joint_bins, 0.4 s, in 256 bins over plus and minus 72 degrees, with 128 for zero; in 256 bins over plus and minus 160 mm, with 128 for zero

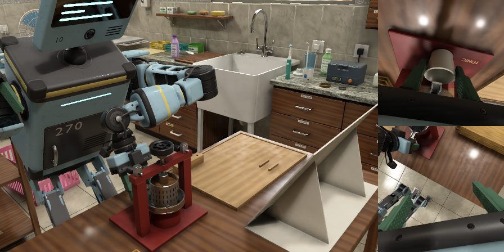R joints 150 73 -70 124 -59 98 -163, 371 -284 323, 30 31 -90, 70 -71 -1, 110. L joints 126 10 -98 111 68 -89 -73, 470 -15 55, 42 4 -91, -8 100 1, 51. Torso joints 351. Base. Camera 1143 -432 577, -69 61 -39, 67 74 -2

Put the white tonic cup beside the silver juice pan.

128 128 128 128 128 128 128 255 128 128 128 126 127 129 126 94 128 128 128 128
